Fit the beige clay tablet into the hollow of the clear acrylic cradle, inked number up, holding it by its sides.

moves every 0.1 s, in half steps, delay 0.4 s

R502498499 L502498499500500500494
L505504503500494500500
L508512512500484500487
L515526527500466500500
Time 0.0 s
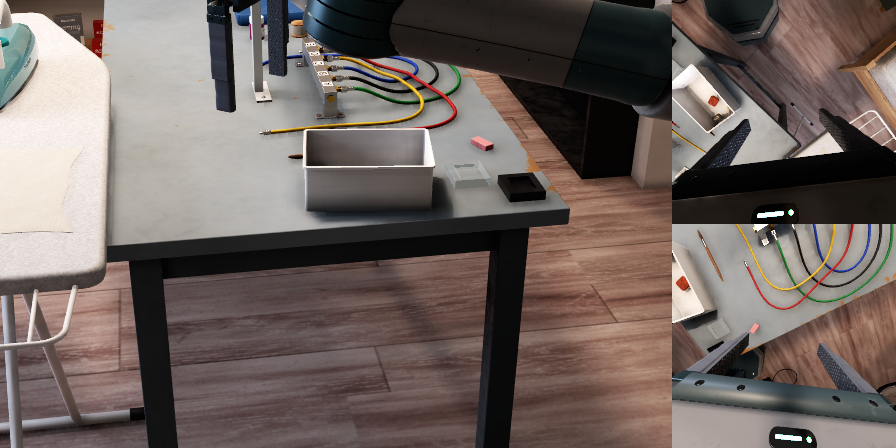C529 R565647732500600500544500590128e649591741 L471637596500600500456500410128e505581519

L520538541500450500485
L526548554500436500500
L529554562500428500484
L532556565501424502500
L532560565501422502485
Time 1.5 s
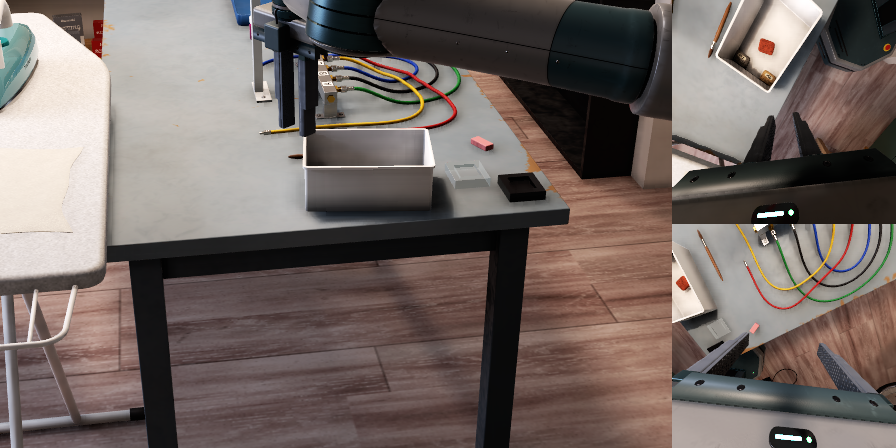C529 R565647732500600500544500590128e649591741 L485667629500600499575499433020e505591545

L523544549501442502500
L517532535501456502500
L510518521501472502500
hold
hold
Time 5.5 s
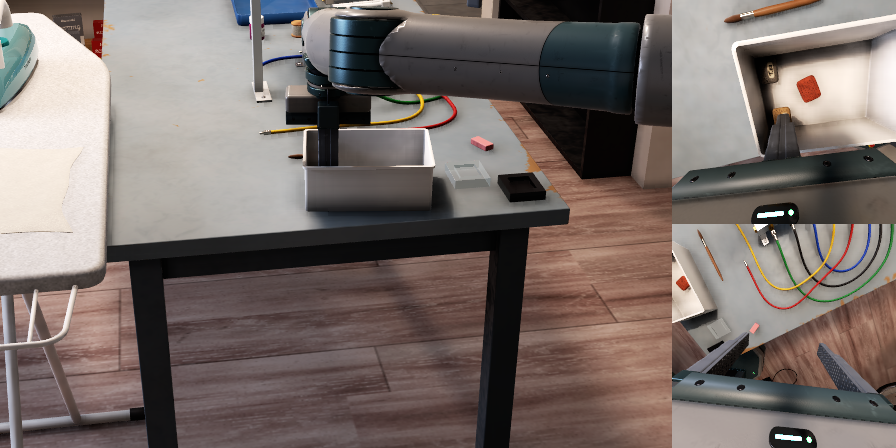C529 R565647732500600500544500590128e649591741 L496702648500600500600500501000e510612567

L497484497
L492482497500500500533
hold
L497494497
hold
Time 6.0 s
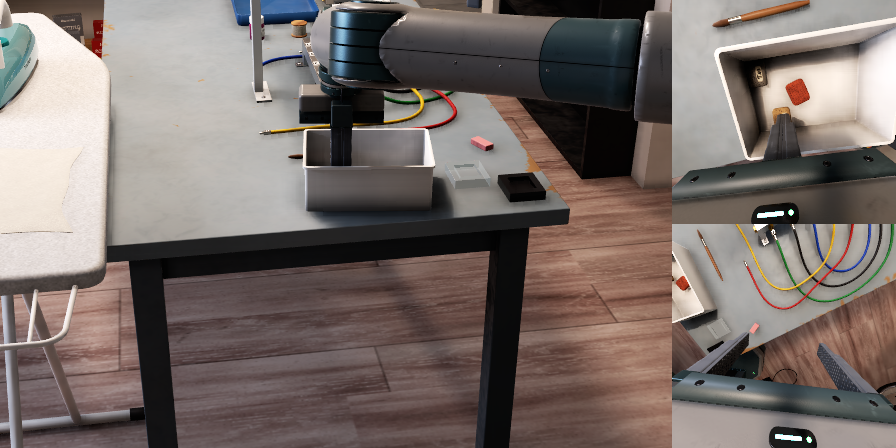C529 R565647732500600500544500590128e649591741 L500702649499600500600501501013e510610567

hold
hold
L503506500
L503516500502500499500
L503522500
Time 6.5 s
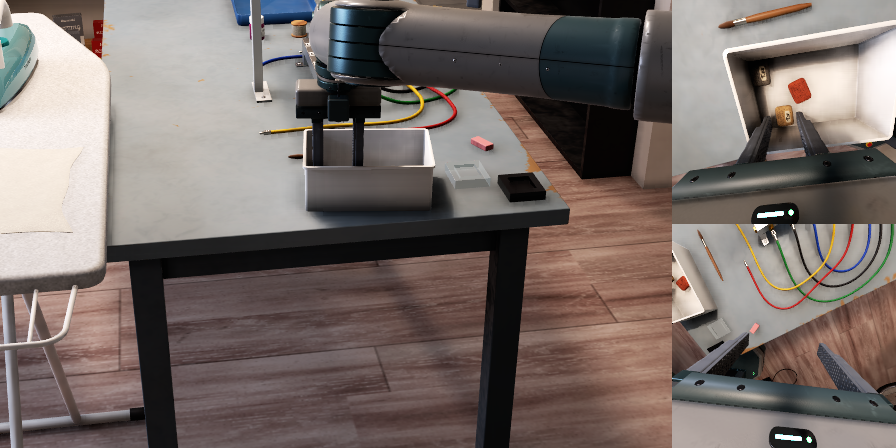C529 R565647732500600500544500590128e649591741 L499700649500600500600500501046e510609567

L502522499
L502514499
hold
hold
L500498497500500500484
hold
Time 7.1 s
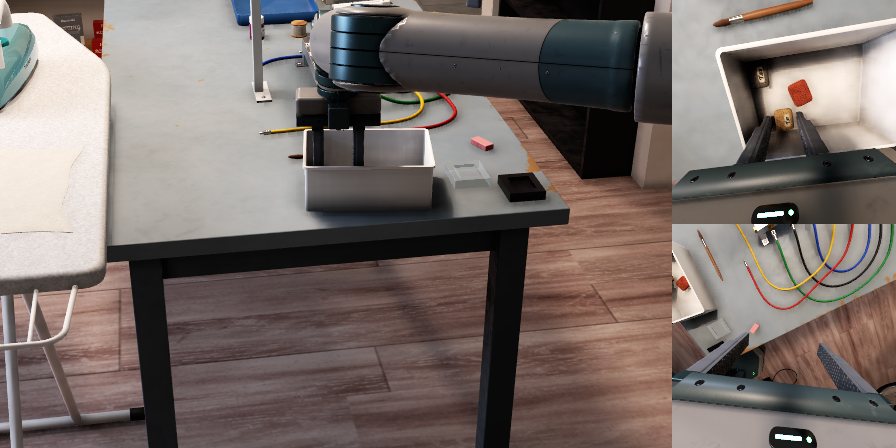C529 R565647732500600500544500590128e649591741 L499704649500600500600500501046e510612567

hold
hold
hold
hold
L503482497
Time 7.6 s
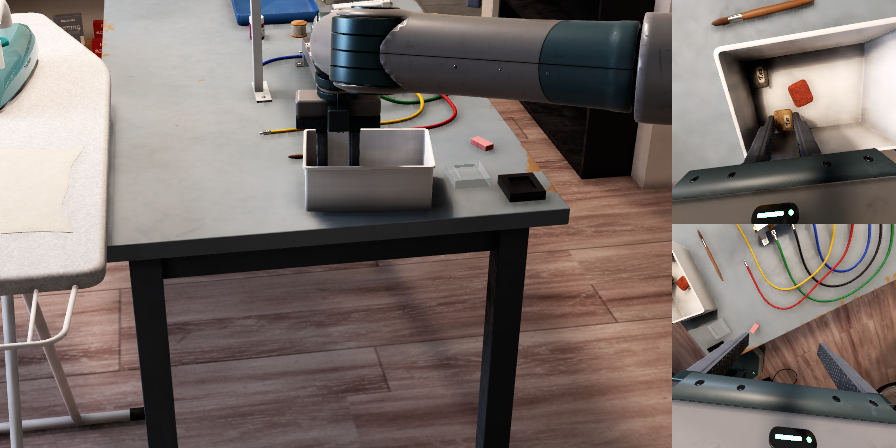C529 R565647732500600500544500590128e649591741 L499704649500600500600500501033e510612568

L503466497
L502440496
L502422496
L502410496500500500500
L502412499
L502428499
L503448497
L500470497
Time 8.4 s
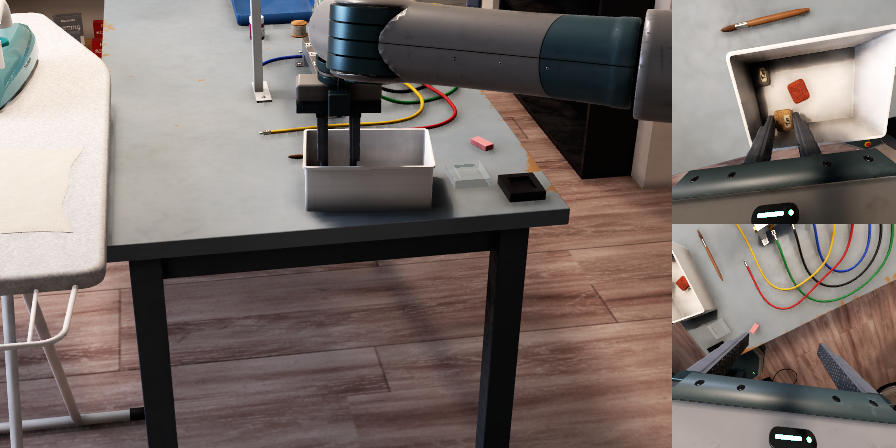C529 R565647732500600500544500590128e649591741 L499696649500600500600500501033e509607566

hold
hold
hold
L503496497
L506496498
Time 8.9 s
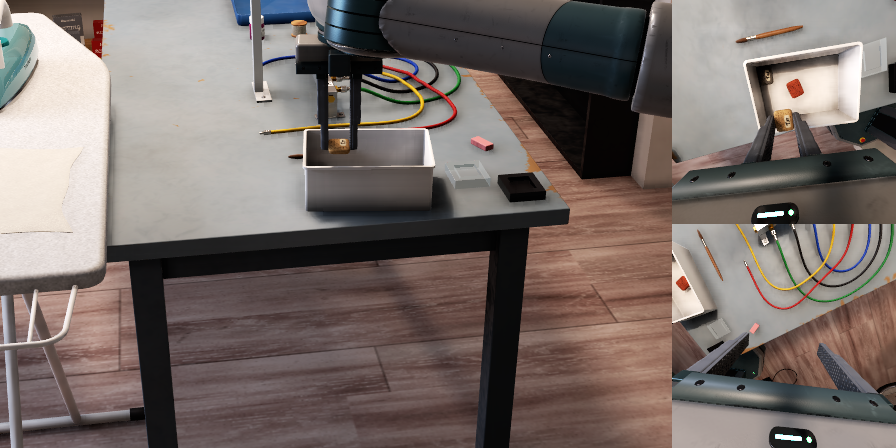C529 R565647732500600500544500590128e649591741 L499682649500600500600500501033e509599565

L520496504
L540496513500498500500
L572494525500494500500
L598490537500492500500
L620488545500490500500
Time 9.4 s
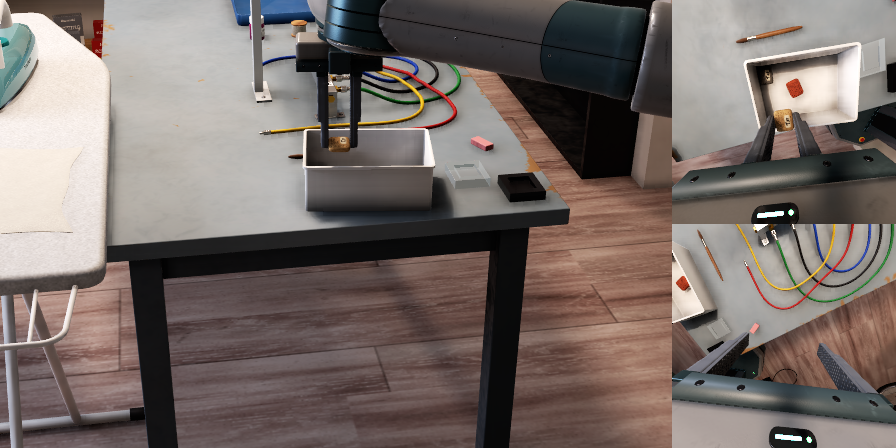C529 R565647732500600500544500590128e649591741 L500681649500600500600500501033e509599565

L632488550500490500500
L639488552500488500500
L639490552500488500500e545486577
L635500550502488499500
L624518546502490499500
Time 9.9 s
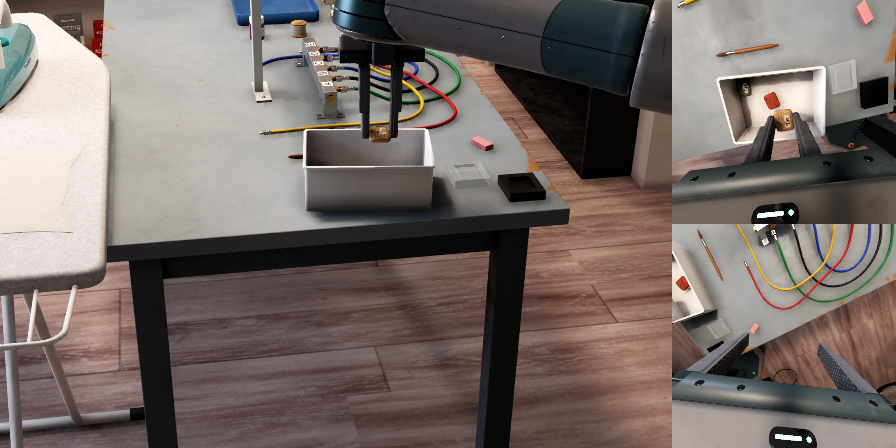C529 R565647732500600500544500590128e649591741 L518680657500600500600500506033e512597572

L592552534
L559582520
L531584508
L517564504
L508534501
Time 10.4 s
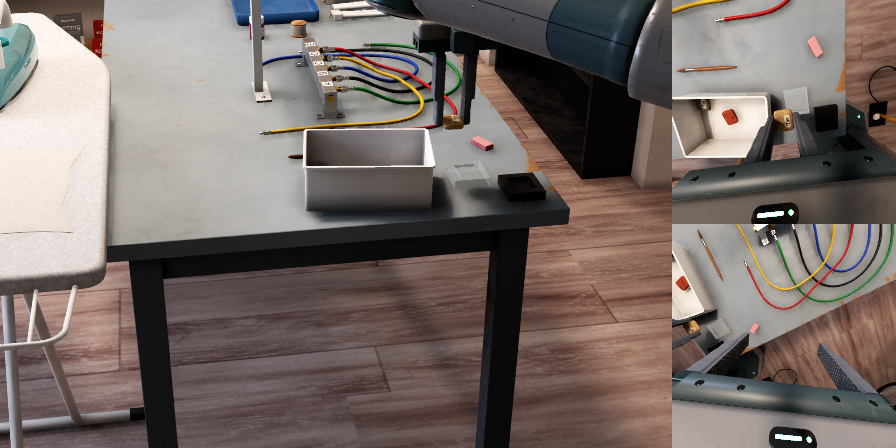C529 R565647732500600500544500590128e649591741 L547681669500600500599500515033e521595588

hold
hold
hold
hold
L499514496
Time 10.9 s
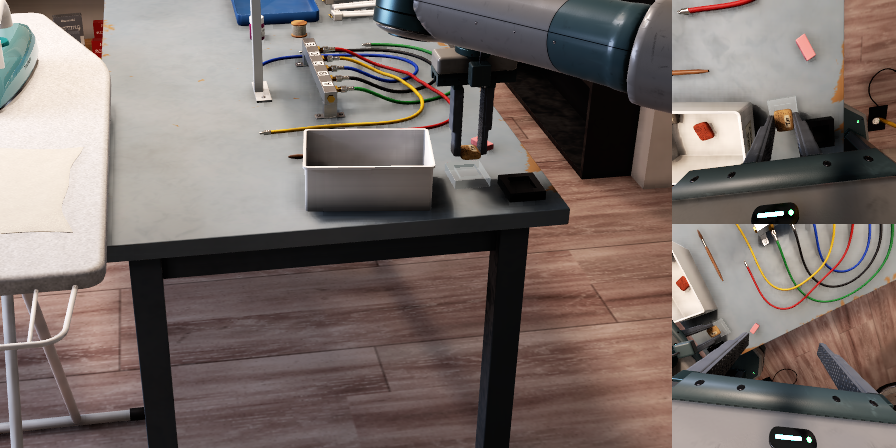C529 R565647732500600500544500590128e649591741 L553695671500600500599500515033e525604594

L499528496
L499532496
L500526497
L502520499
L502516499
L500510497
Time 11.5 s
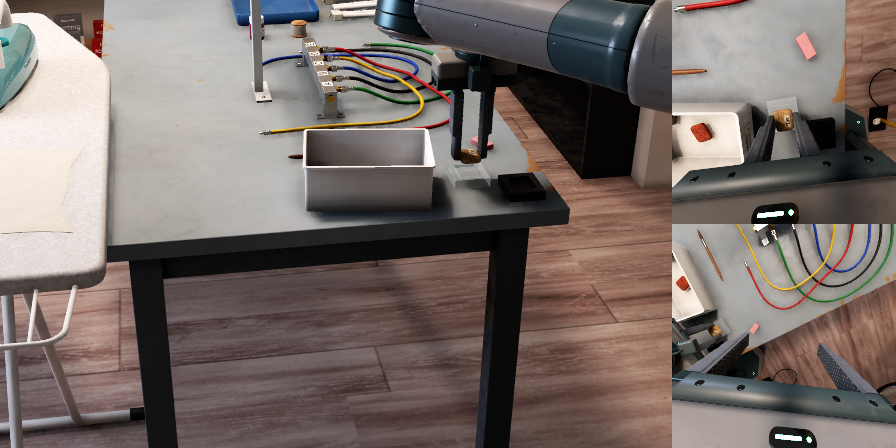C529 R565647732500600500544500590128e649591741 L553698671500600500599500515033e525606594

hold
hold
L500500497498500501514
hold
hold
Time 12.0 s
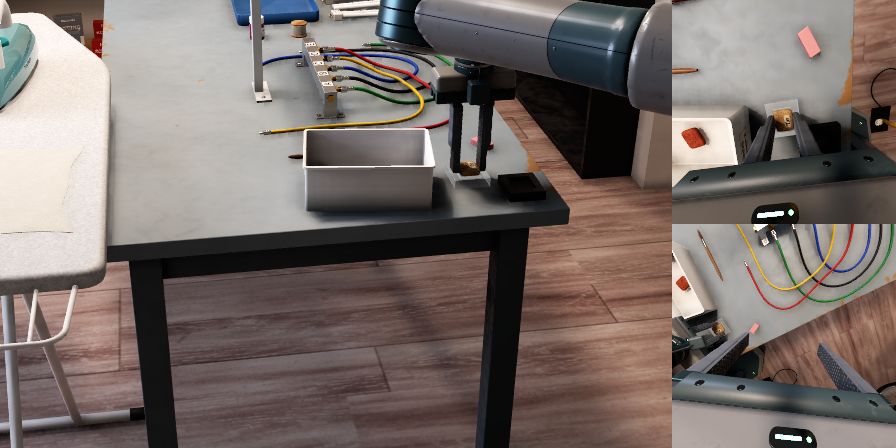C529 R565647732500600500544500590128e649591741 L553702671500600500599500515033e525609594

hold
L500488497
L500468497
L502434499
L502398499
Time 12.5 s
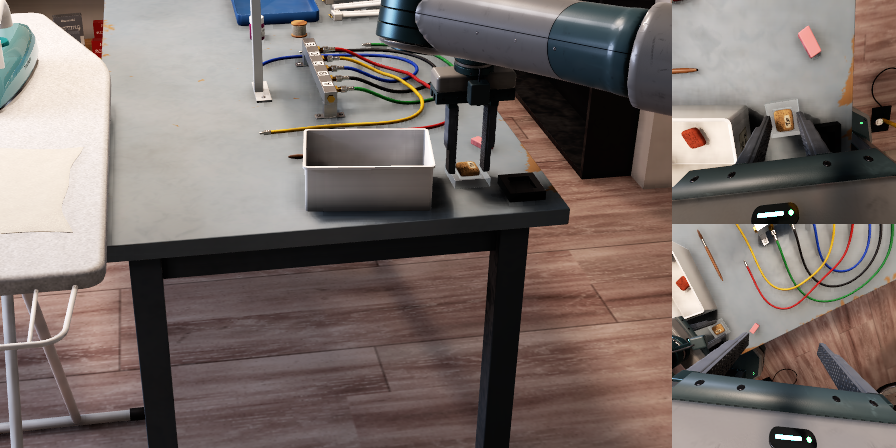C529 R565647732500600500544500590128e649591741 L553703671500600500599500515047e526609594

L502376496500500500516
L502368496
L502384496500500500514
L502408496
L503440497
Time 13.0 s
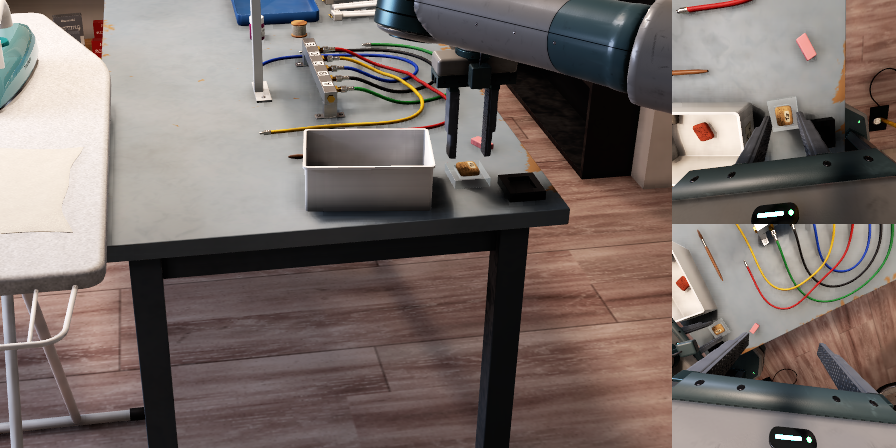C529 R565647732500600500544500590128e649591741 L553693671499600500599501515047e525603594

hold
L500490497
hold
L500498497
hold
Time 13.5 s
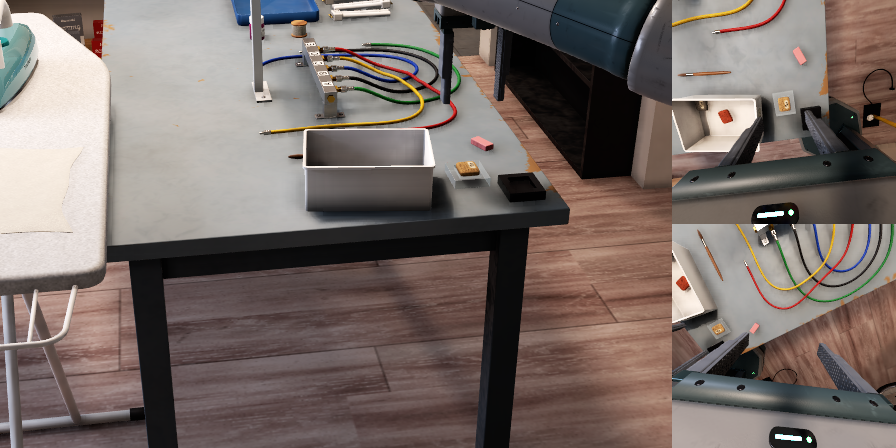C529 R565647732500600500544500590128e649591741 L553670671499600500599501515077e525590591

hold
hold
hold
hold
hold
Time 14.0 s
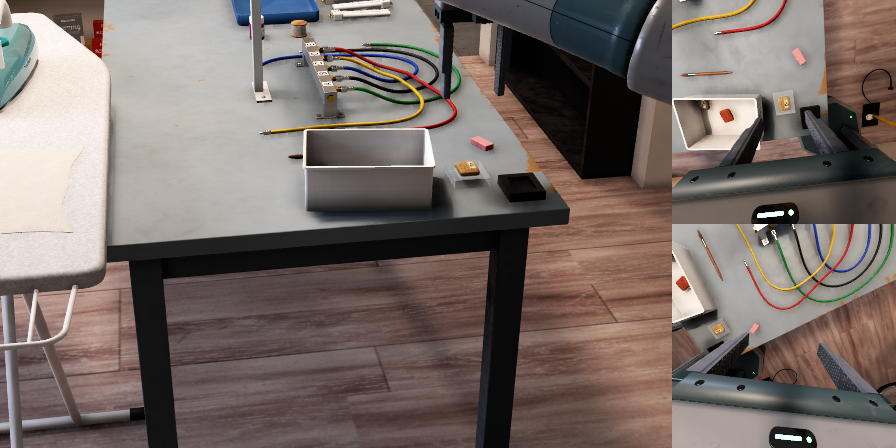C529 R565647732500600500544500590128e649591741 L553669671499600500599501515077e525589591

hold
hold
hold
hold
hold
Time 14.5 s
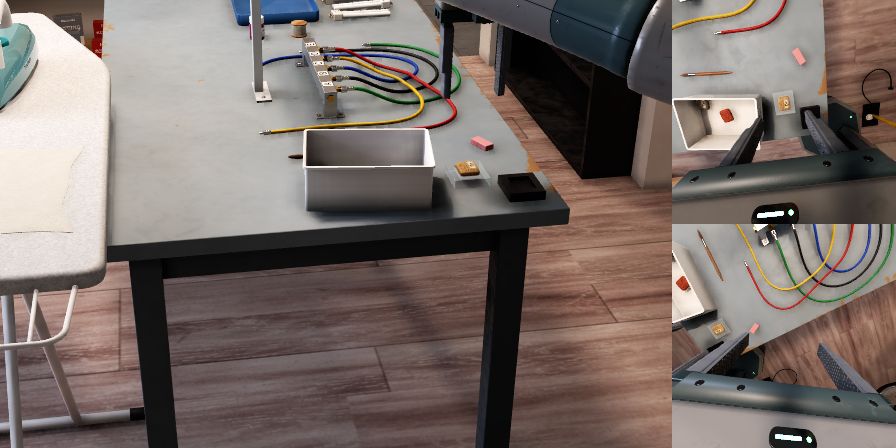C529 R565647732500600500544500590128e649591741 L553669671499600500599501515077e525589591

done
